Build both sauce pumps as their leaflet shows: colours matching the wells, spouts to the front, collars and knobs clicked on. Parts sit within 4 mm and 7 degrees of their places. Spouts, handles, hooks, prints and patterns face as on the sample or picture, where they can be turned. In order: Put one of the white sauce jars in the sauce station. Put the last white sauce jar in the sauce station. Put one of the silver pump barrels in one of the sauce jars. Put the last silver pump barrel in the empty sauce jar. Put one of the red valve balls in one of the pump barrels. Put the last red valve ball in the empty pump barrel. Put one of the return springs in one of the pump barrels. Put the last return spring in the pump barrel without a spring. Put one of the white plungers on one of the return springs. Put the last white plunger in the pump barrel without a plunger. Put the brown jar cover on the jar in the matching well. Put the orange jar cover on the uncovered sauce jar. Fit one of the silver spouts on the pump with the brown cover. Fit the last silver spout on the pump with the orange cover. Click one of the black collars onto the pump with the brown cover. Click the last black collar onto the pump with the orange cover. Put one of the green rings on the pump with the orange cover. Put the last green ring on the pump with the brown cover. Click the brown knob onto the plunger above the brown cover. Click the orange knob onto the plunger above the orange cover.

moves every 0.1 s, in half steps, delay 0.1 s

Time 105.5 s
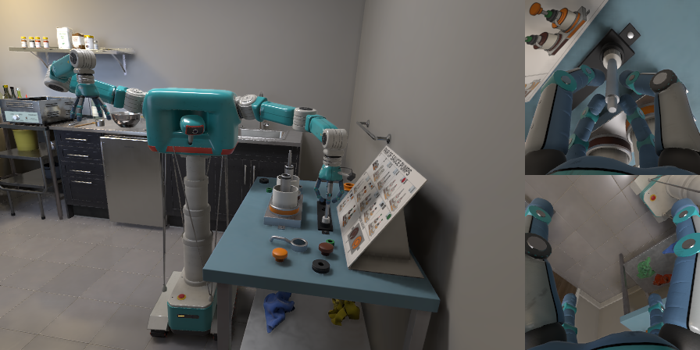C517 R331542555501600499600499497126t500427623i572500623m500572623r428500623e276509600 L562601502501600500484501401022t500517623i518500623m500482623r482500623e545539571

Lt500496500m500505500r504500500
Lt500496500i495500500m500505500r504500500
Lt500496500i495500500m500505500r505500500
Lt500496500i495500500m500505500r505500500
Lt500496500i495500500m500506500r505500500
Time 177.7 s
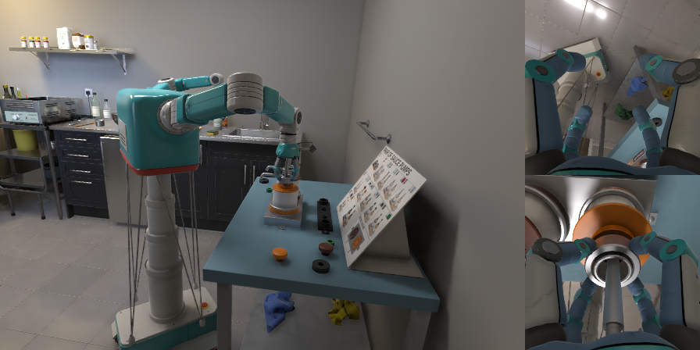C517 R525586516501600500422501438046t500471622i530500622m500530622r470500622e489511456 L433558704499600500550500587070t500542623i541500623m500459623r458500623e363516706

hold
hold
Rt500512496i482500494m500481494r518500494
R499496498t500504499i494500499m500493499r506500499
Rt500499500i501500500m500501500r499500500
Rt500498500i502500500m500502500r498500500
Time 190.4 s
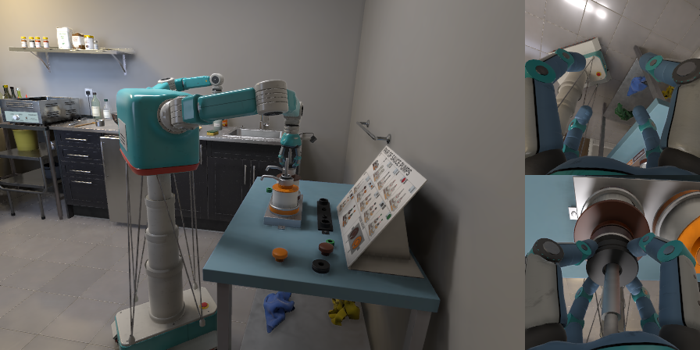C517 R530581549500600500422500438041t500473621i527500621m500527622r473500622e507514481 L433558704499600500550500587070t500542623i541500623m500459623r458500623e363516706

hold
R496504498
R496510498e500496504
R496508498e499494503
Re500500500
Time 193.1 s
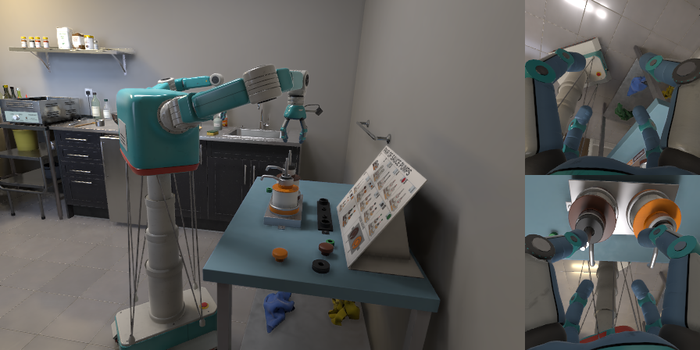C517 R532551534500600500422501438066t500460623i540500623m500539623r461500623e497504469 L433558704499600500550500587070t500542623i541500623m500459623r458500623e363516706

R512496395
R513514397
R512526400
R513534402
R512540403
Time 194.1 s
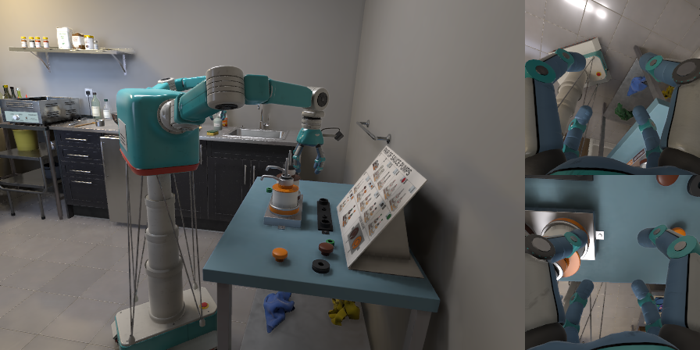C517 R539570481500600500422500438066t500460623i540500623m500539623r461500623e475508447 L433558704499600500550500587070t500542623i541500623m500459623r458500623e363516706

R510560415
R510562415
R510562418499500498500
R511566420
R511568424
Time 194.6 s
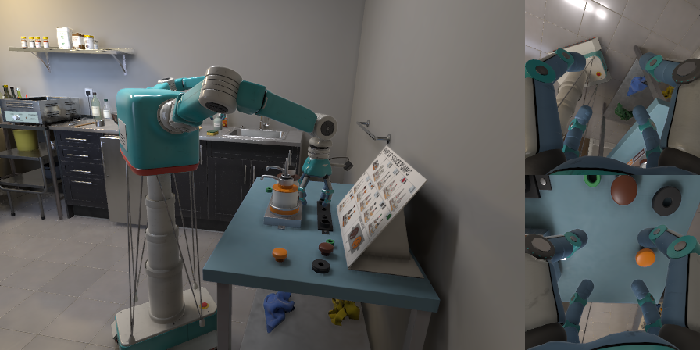C517 R543590456500600500422500438066t500460623i540500623m500539623r461500623e475510446 L433558704499600500549500587070t500542623i541500623m500459623r458500623e363516706

R509570425
R509572428
R509576433e539528520
R509574440
R508560460
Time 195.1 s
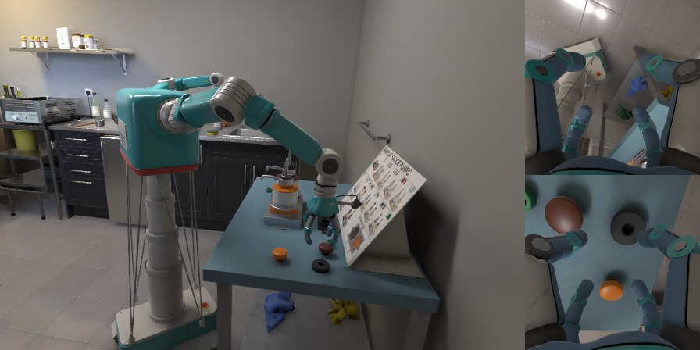C517 R545609439500600500422501438066t500460623i540500623m500539623r461500623e484517450 L433558704499600500550500587070t500542623i541500623m500459623r458500623e363516706

R500548474
R500524488
hold
hold
hold
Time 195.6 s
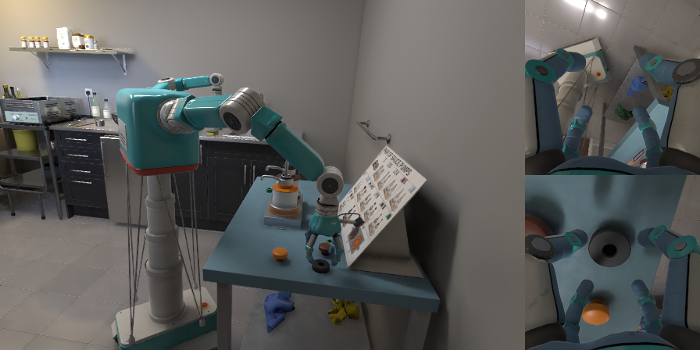C517 R546616436500600500422500438066t500460623i540500623m500539623r461500623e487521452 L433558704499600500549500587070t500542623i541500623m500459623r458500623e363516706

hold
R499516503
R500534504
R501538502
R500530500
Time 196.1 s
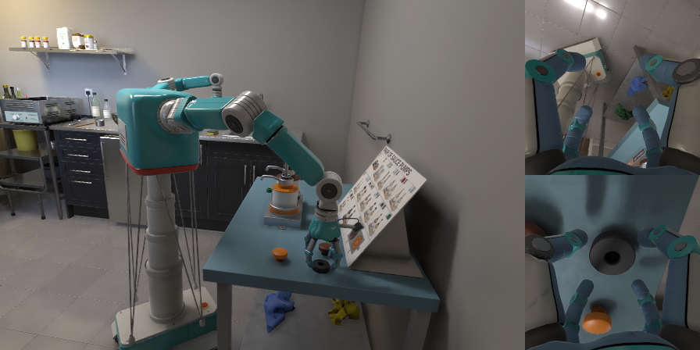C517 R546622437500600500422500438066t500460623i540500623m500539623r461500623e489525453 L433558704499600500550500587070t500542623i541500623m500459623r458500623e363516706

R497516499
hold
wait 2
Rt500505500i495500500m500495501r504500501
hold
Rt500505500i495500500m500495500r505500500
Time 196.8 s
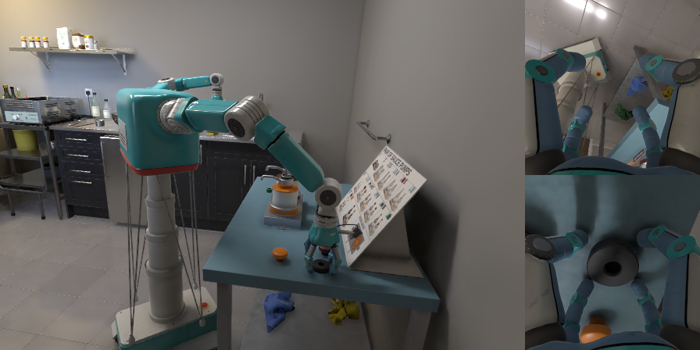C517 R546624437500600500422500438058t500464623i536500623m500536624r464500623e490526454 L433558704499600500550500587070t500542623i541500623m500459623r458500623e363516706

R500498500t500505500i494500500m500494500r505500500
Rt500505500i494500500m500494500r505500500
Rt500505500i494500500m500495500r505500500
Rt500505500i494500500m500494500r505500500
Rt500503500i494500500m500499500r505500500
Rt500501499i498500499m500498499r501500499
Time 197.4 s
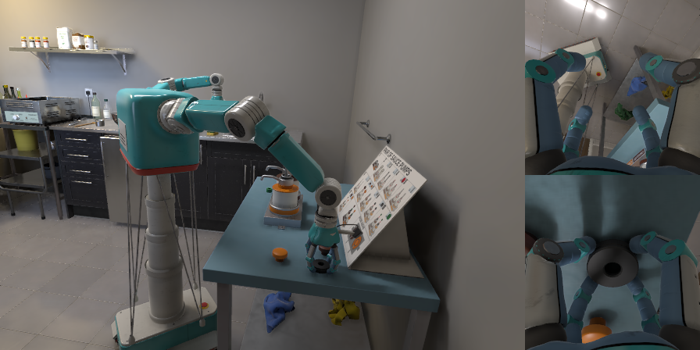C517 R546624437500600500422500438047t500470624i530500624m500531624r470500624e490526454 L433558704499600500550500587070t500542623i541500623m500459623r458500623e363516706

Rt500517493i476500489m500475489r524500490
Rt500531482i458500471m500457471r542500472
Rt500539472i450500455m500450455r549500456
R498484501t500538473i451500457m500451457r548500458
R498460504t500537474i452500458m500451458r548500459
R494436513
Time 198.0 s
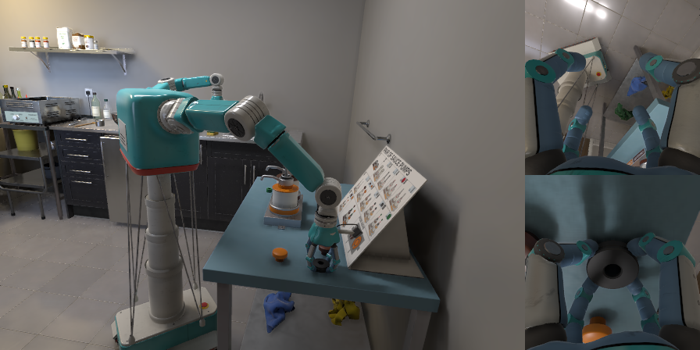C517 R546622437500600500422500438042t500473622i527500622m500528622r472500622e489524453 L433558704499600500550500587070t500542623i541500623m500459623r458500623e363516706

R490418530
R485410547
R483412558
R482418566
R480422569
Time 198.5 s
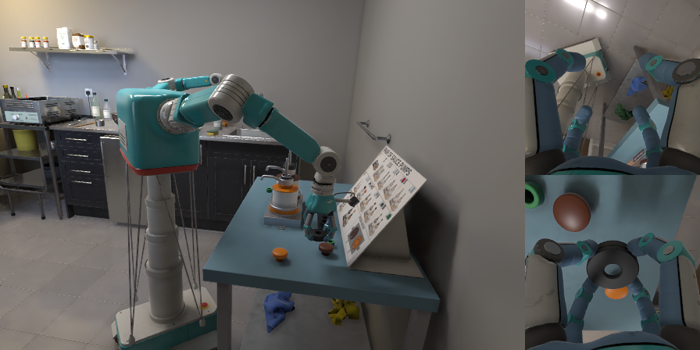C517 R543600448501600500422501438042t500473622i527500622m500528622r472500622e477512446 L433558704499600500550500587070t500542623i541500623m500459623r458500623e363516706

R479426572
R480428577
R478432578
R478434578
R479436579
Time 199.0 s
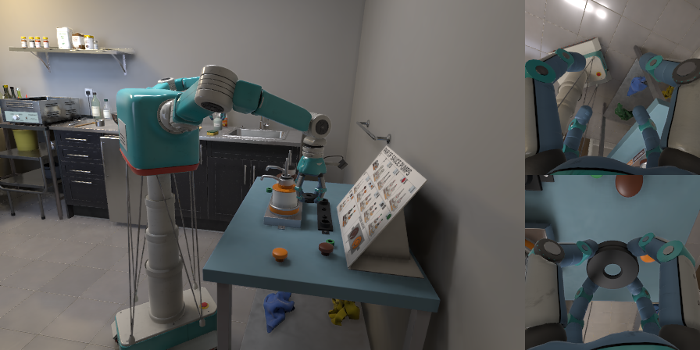C517 R537581469501600499422500438042t500473622i527500622m500528622r472500622e471508444 L433558704499600500550500587070t500542623i541500623m500459623r458500623e363516706

R477436583
R478438585
R476440586
R476444586
R476446589
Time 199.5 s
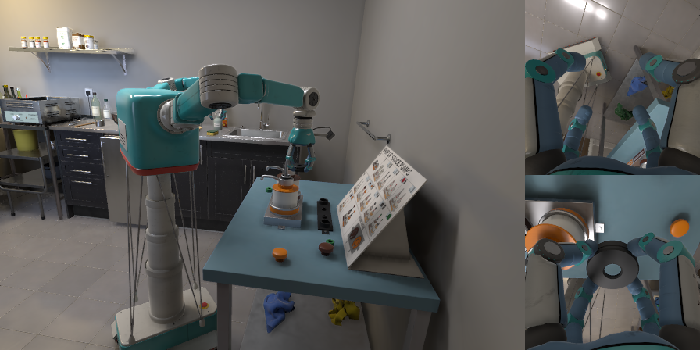C517 R531564492501600500422501438042t500473622i527500622m500528622r472500622e475507447 L433558704499600500550500587070t500542623i541500623m500459623r458500623e363516706

R476450589501500502500
R476456586
R479472572e534490531
R486492552
R490500530
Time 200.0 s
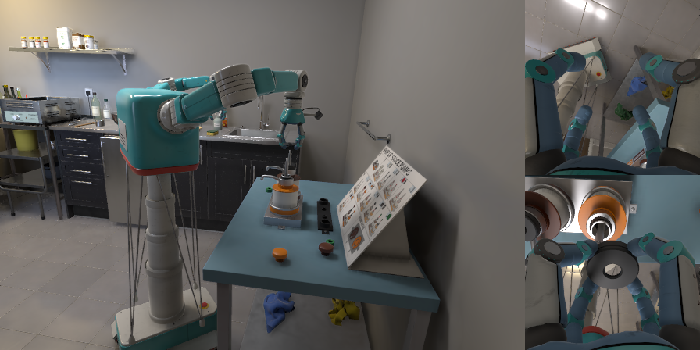C517 R525554514501600500422500438042t500473622i527500622m500528622r472500622e484505455 L433558704499600500550500587070t500542623i541500623m500459623r458500623e363516706

hold
hold
hold
hold
R499522498
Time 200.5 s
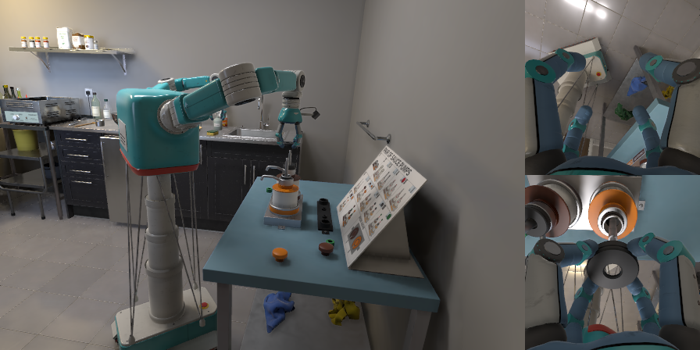C517 R524554516500600500422500438042t500473622i527500622m500528622r472500622e485505455 L433558704499600500549500587070t500542623i541500623m500459623r458500623e363516706

R499544498
R499544498
R499534498
R497530499
R497526499
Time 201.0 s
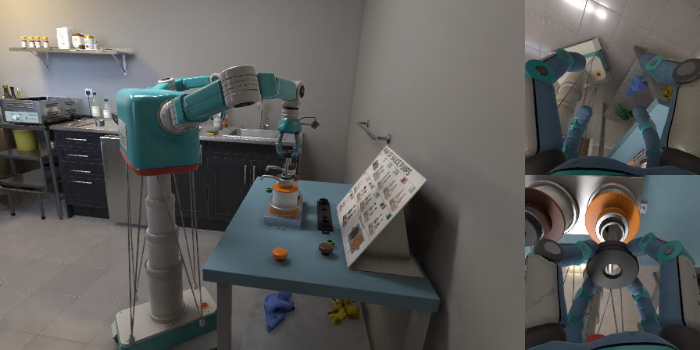C517 R524565516500600500422500438042t500473622i527500622m500528622r472500622e485507455 L433558704499600500550500587070t500542623i541500623m500459623r458500623e363516706

R499524498
R500524500
R500530500
R499536498
R497540499
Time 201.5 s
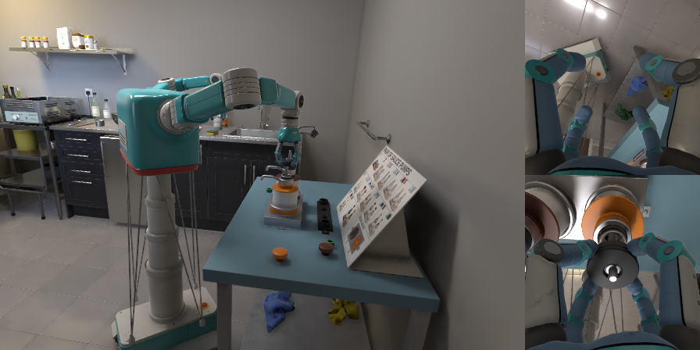C517 R525573516500600500422500438042t500473622i527500622m500528622r472500622e486509455 L433558704499600500550500587070t500542623i541500623m500459623r458500623e363516706

R497540499
R499532498
R499524498
R500520500
R498520501
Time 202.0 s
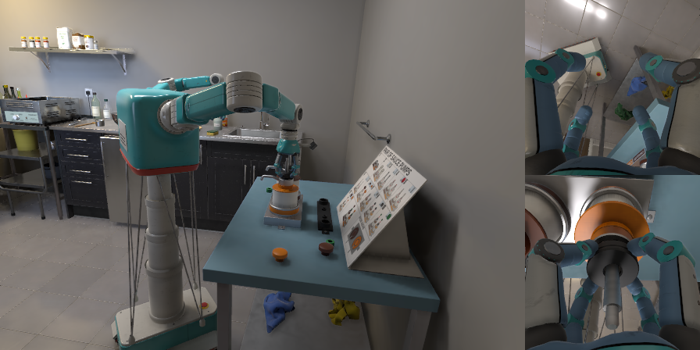C517 R525583516500600500422500438042t500473622i527500622m500528622r472500622e488511456 L433558704499600500550500587070t500542623i541500623m500459623r458500623e363516706

R499520498
R498528497500500500500
R501536497
R500542496
R500542496
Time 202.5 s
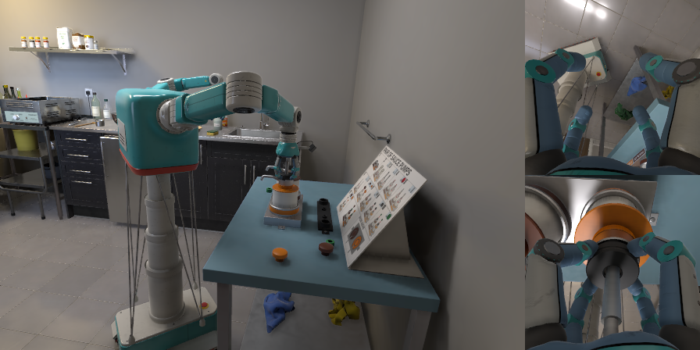C517 R525584517502600501422502438042t500473621i527500621m500528621r473500621e488511456 L432558704499600500550500587070t500542623i541500623m500459623r458500623e363516706

R506502498500500500500
hold
hold
hold
hold
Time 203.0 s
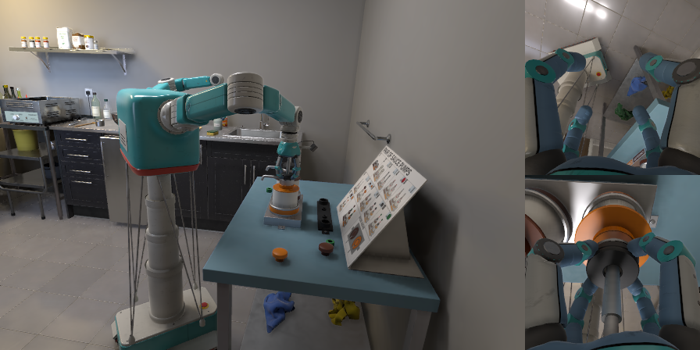C517 R525583517502600501422502438042t500473621i527500621m500528621r473500621e488511456 L432558704499600500550500587070t500542623i541500623m500459623r458500623e363516706

hold
R502502499
R499502498
R499500498
R499498498
hold
R499496498
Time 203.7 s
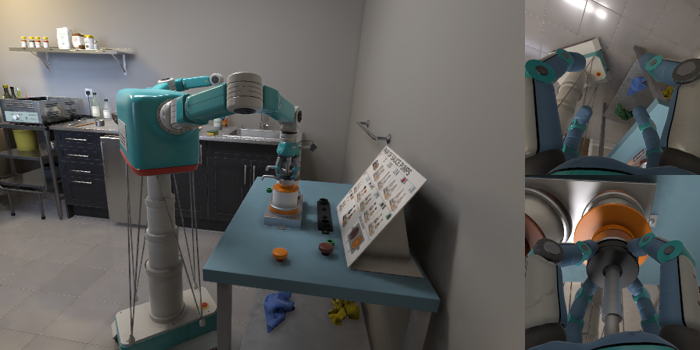C517 R525583517502600501422502438042t500473621i527500622m500528622r473500621e488511456 L433558704499600500550500587070t500542623i541500623m500459623r458500623e363516706

R495488496499500503500
R493482497
hold
R497492499500500500500
hold
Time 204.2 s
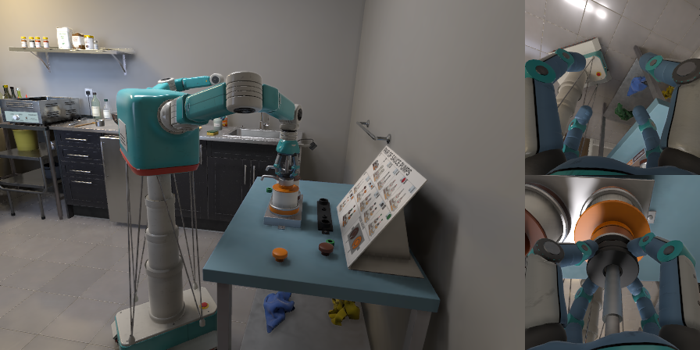C517 R525581516501600500422501438042t500473621i527500622m500528622r472500621e488510455 L433558704499600500550500587070t500542623i541500623m500459623r458500623e363516706

hold
hold
R498504501
R498512501
hold
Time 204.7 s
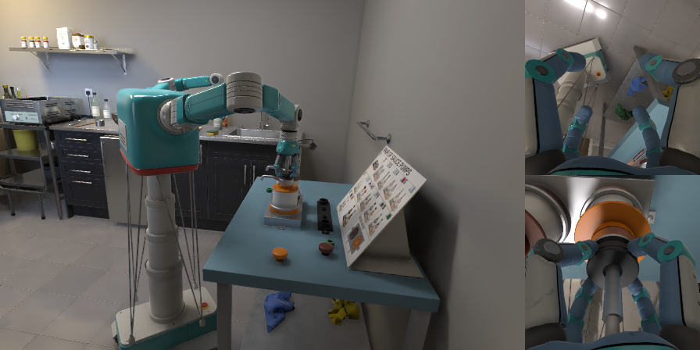C517 R525583516501600500422501438042t500473621i527500622m500528622r472500621e488511456 L433558704499600500550500587070t500542623i541500623m500459623r458500623e363516706

R497500499
hold
hold
R499498498498500501500t500529483i459500472m500458472r540500473
Rt500511496i483500494m500483494r517500494
R500496500t500499500i500500501m500500501r500500501
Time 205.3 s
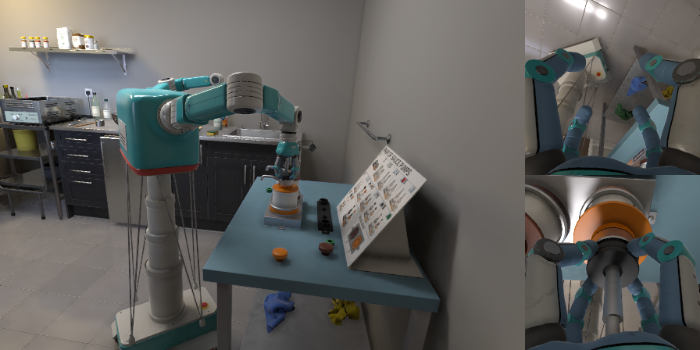C517 R524583516500600500422500438042t500473621i528500622m500528622r472500622e488511456 L433558704499600500550500587070t500542623i541500623m500459623r458500623e363516706

Rt500498500i501500500m500502500r499500500
Rt500497500i502500500m500502500r498500500
Rt500497499i503500499m500503499r497500499
Rt500491501i510500500m500509500r491500500
Rr491500500
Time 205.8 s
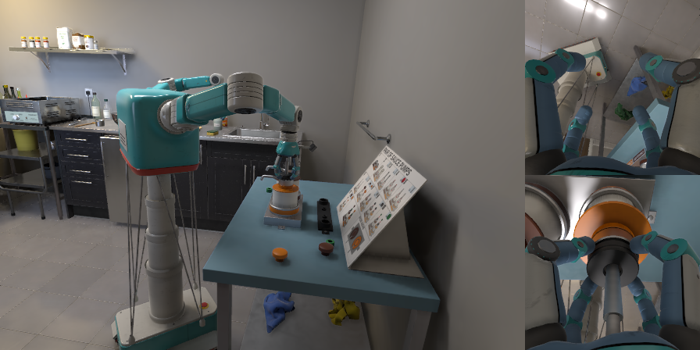C517 R525583516500600500422500438057t500465622i535500623m500535623r465500622e488511456 L433558704499600500550500587070t500542623i541500623m500459623r458500623e363516706

Rr493500501
R499494498t500504501i496500501m500496501r504500501
R499474498t500510500i490500500m500492500r510500500
R499448498500502500500t500502500i496500500m500496500r504500500
R500422496500506500500t500504499i494500499m500493499r506500499
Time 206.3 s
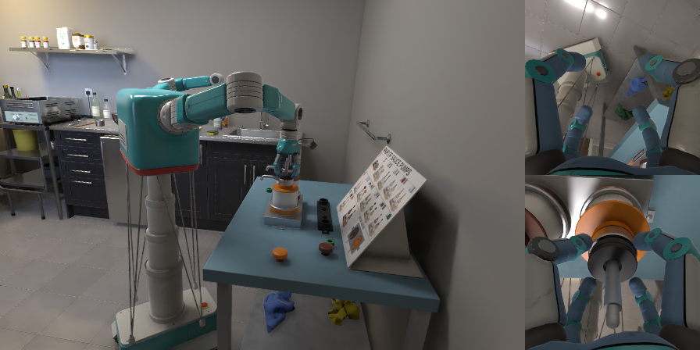C517 R525578516500600500421500438052t500468623i533500623m500533623r468500623e487510455 L433558704499600500550500587070t500542623i541500623m500459623r458500623e363516706

R505406490500508500500t500501500i499500500m500498500r501500500
R515408479500510500500t500505499i495500499m500495499r505500499
R524426466500510500500t500502500i498500500m500498500r502500500
R533458451500508500500i497500500m500497500r503500500
R541490441500508500500t500502500i496500499m500495499r504500499
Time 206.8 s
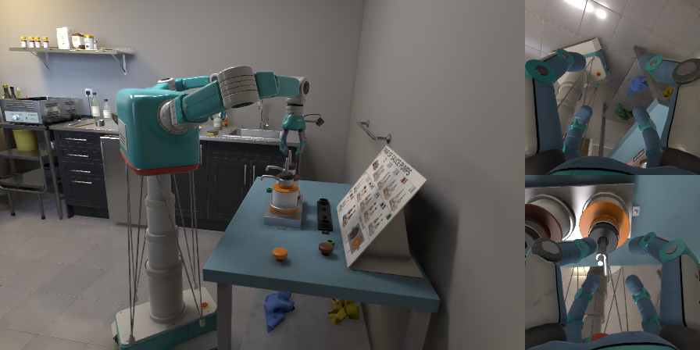C517 R530558509500600500417500445045t500470622i529500623m500529623r471500622e483507453 L433558704499600500550500587070t500542623i541500623m500459623r458500623e363516706

R545526436500510500500t500501500i499500500m500499500r501500500
R547548432500512500500t500503499i496500499m500496499r504500499
R548562434500512500500t500500501i499500500m500499500r500500501
R544570439499512498500i502500501m500502501r498500501
R542576443501512497500
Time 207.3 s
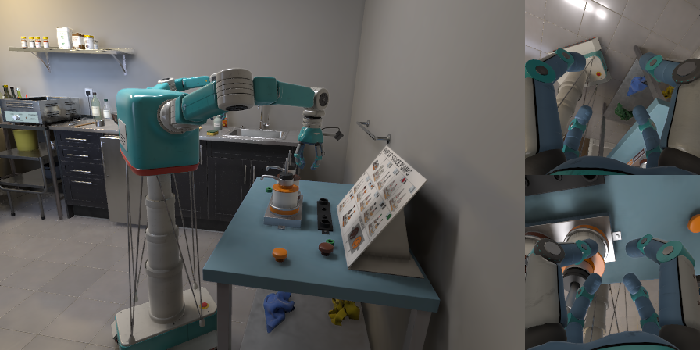C517 R543571492500600500411500454041t500472623i526500622m500526622r473500623e482509451 L433558704499600500550500587070t500542623i541500623m500459623r458500623e363516706

R538578445502512499500
R535578447500512500500
R534580450499512498500e524516516
R534584452499512498500
R533584458499512498500
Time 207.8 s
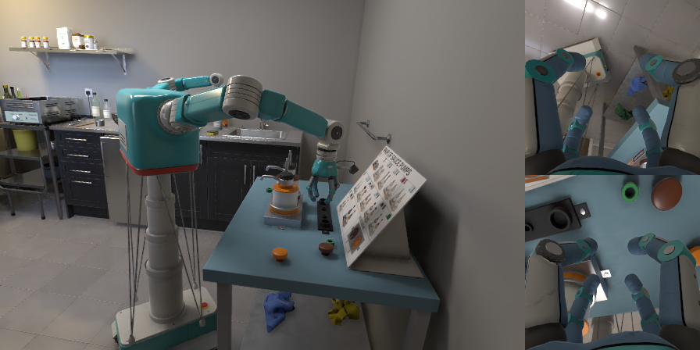C517 R553594478500600500406500465044t500472623i529500623m500528623r472500623e489515455 L433558704499600500550500587070t500542623i541500623m500459623r458500623e363516706

R528588458500510500500
R524584463502510499500
R516566476501508497500
R508546486499504498500
R503522493
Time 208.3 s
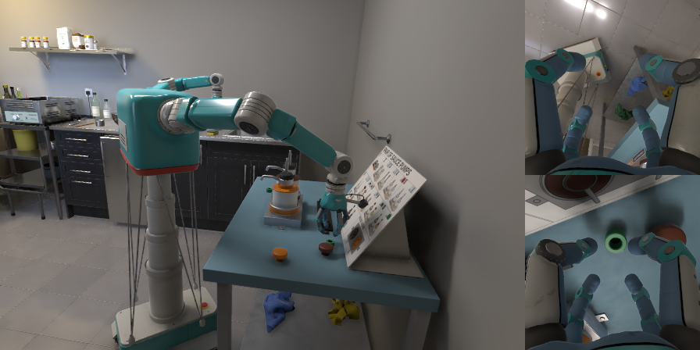C517 R559615469500600500404500472044t500472623i529500623m500528623r472500623e496525460 L433558704499600500550500587070t500542623i541500623m500459623r458500623e363516706

R499506498
hold
hold
R499514498
R500530496
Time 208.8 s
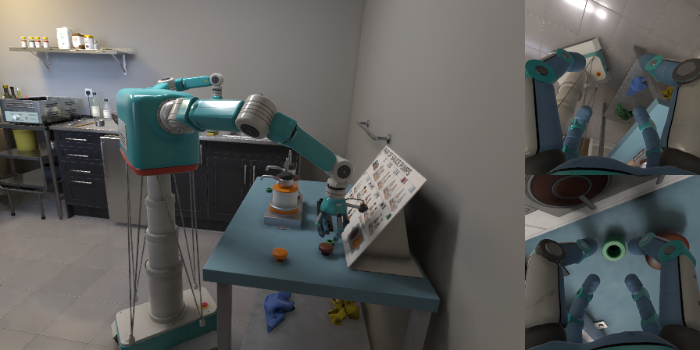C517 R559617469501600500404501472044t500472623i529500623m500528623r472500623e496527461 L433558704499600500549500587070t500542623i541500623m500459623r458500623e363516706

R501534497
R499526498
R497514499
hold
hold
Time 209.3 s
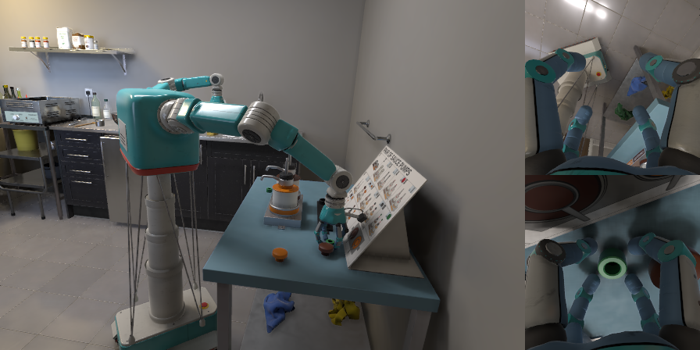C517 R559623469500600500404501472044t500472623i529500623m500528623r472500623e498530462 L433558704499600500550500587070t500542623i541500623m500459623r458500623e363516706

hold
Rt500506500i495500500m500495500r505500500
hold
Rt500506500i495500500m500495500
Rt500506500i495500500m500495500r505500500
Rt500506500i495500500m500495500r505500500
Rt500506500i495500500m500495500r505500500
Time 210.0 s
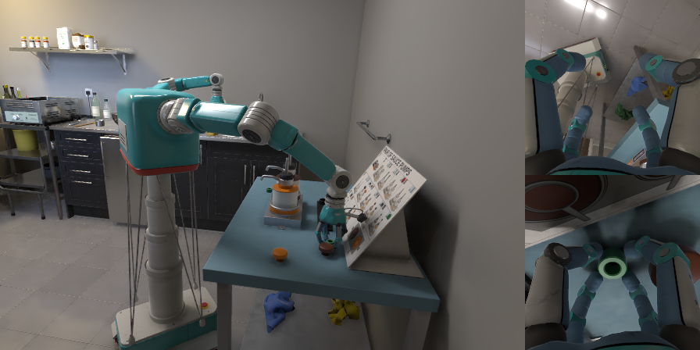C517 R559623469500600500404501472029t500480623i523500623m500522623r477500623e498530462 L433558704499600500550500587070t500542623i541500623m500459623r458500623e363516706

Rt500506500i495500500m500495500r505500500
Rt500501500i495500500m500499500r505500500
Rt500500499i499500500r503500500
Rt500506497i493500497m500491496r506500497
Rt500511495i487500494m500485493r512500494
Rt500514493i483500491m500481491r516500491
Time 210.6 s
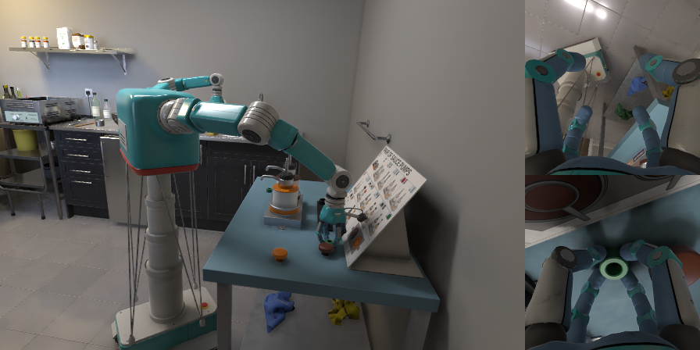C517 R559623469500600500404501472023t500484623i518500623m500520623r482500623e498530462 L433558704499600500550500587070t500542623i541500623m500459623r458500623e363516706

R498484501
R497458502
R494428509t500512494
R484408520
R474398530
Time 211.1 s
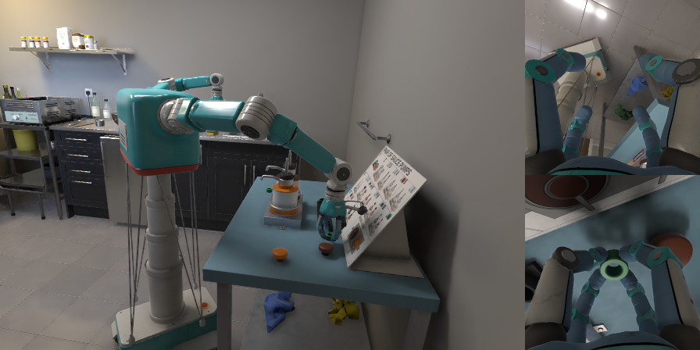C517 R558610471501600500404501472022t500484623i518500623m500519623r483500623e494522458 L433558704499600500550500587070t500542623i541500623m500459623r458500623e363516706

R468398539
R463404547
R462408552
R460410556
R457416558
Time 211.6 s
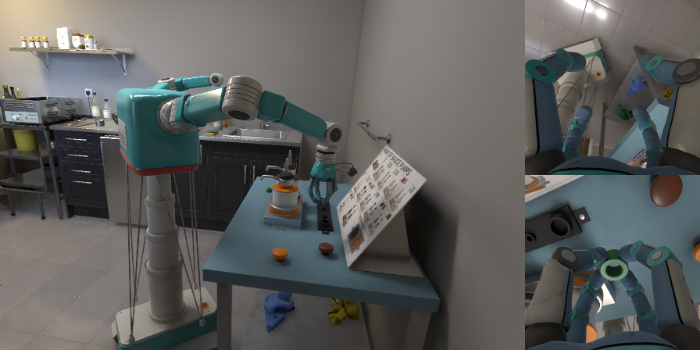C517 R548584485501600500404501472022t500484623i518500623m500519623r483500623e485512452 L433558704499600500550500587070t500542623i541500623m500459623r458500623e363516706

R454420562
R452422566
R450424567
R449428568
R448434571
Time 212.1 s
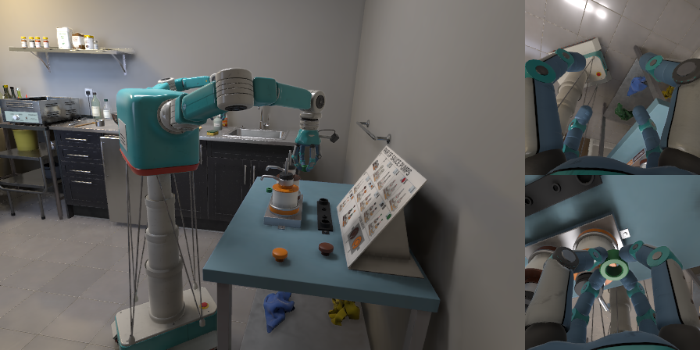C517 R536565501501600500404501472022t500484623i518500623m500519623r483500622e482508451 L433558704499600500550500587070t500542623i541500623m500459623r458500623e363516706

R449442573501500502500
R458460560e513486518
R469486541
R482498523
R491502508
